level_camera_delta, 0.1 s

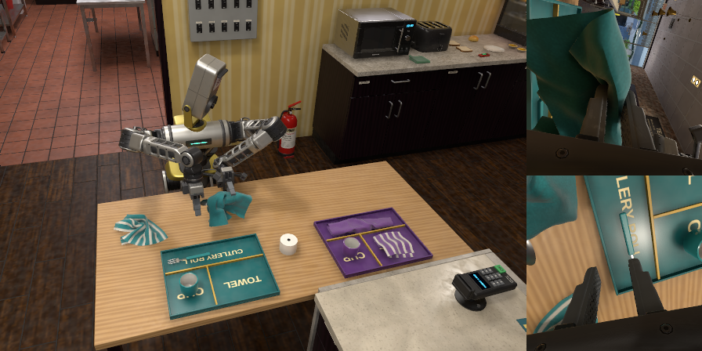R -201 990 1147, 6 98 -19, 29 -20 -93, 31. L -78 1027 1283, 30 3 -95, 1 -100 -3, 15. Base. Camera 1178, 2 58 81, 100 -4 0

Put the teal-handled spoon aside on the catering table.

R509489533508501502500 L500500500500500500495 B500500500
